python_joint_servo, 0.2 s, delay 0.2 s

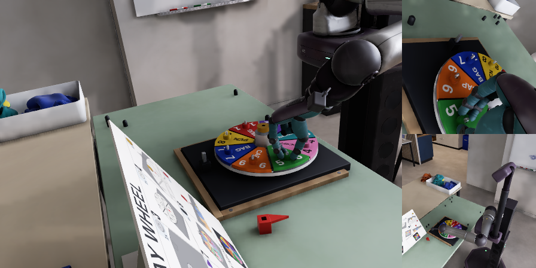R joints -101 91 -81 96 54 66 73, 415 278 70, 1 -4 -100, 54 -84 4, 10, tips 14 31 124, 23 56 125, 6 57 125, -10 43 55, -22 42 51. Torso joints 719. Base. Camera 758 813 448, -25 -86 -45, -93 34 -12
arm.servo_j([-1.763, 1.590, -1.413, 1.681, 0.951, 1.150, 1.268])
arm.gripper.move(0.010)
arm.move_thumb(0.014, 0.031, 0.124)
arm.move_index(0.023, 0.056, 0.125)
arm.move_middle(0.006, 0.057, 0.125)
arm.move_ring(-0.010, 0.043, 0.055)
arm.move_little(-0.022, 0.042, 0.051)
torso.move(0.719)
base.move(0.000, 0.000, 0.000)

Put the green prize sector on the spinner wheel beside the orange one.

arm.servo_j([-1.785, 1.597, -1.401, 1.714, 0.984, 1.102, 1.284])
arm.gripper.move(0.000)
arm.move_thumb(0.016, 0.041, 0.122)
arm.move_index(0.022, 0.050, 0.123)
arm.move_middle(0.006, 0.051, 0.123)
arm.move_ring(-0.010, 0.044, 0.055)
arm.move_little(-0.021, 0.042, 0.051)
